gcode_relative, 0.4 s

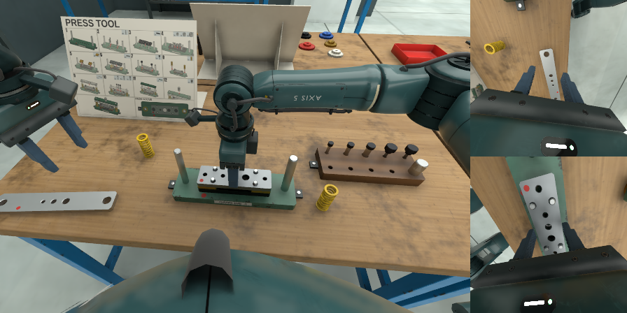R 419 -33 928, 0 0 -100, 99 -17 0, 53. L 399 271 1041, 0 0 -100, -89 46 0, 52. Base. Head -5 48. Camera 108 -7 1325, 67 -6 -74, -9 -100 0

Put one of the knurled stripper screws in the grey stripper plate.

T1 G91 G1 X2.6 Y-22.7 Z74.1 A-0.4 B-0.1 C2.4 S42.9
